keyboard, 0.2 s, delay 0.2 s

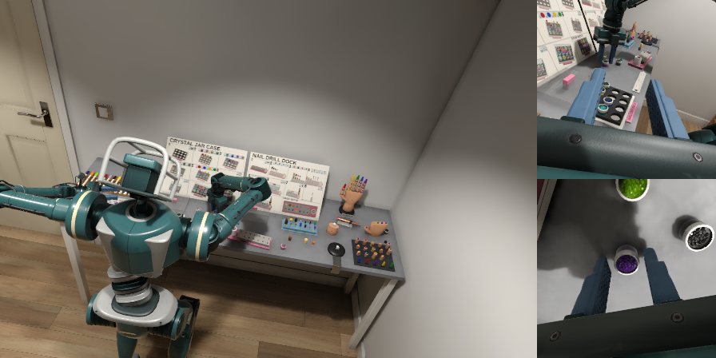R -62 1342 1347, 0 100 0, 63 0 -77, 35. L -506 1182 1228, 99 0 16, 16 -1 -99, 44. Base. Camera 1369, 10 63 77, 99 -16 0

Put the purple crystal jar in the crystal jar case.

R> x35
